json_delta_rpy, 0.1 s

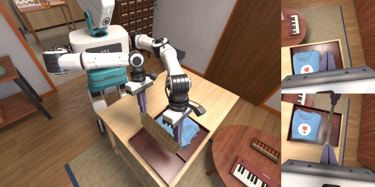R 512 76 977, 31 1 -95, 31 -95 9, 2. L 711 144 977, 31 0 -95, 30 -95 10, 2. Base. Camera 866 -103 1504, -63 29 -72, 41 91 1

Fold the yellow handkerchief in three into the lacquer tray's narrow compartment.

{"right": {"position": {"x": 5.9, "y": 1.8, "z": -0.7}, "rotation": {"roll": 0.2, "pitch": -0.9, "yaw": 0.2}, "grip": 0.03}, "left": {"position": {"x": 6.1, "y": 2.1, "z": -0.9}, "rotation": {"roll": 0.3, "pitch": -1.0, "yaw": 0.2}, "grip": 0.00}}
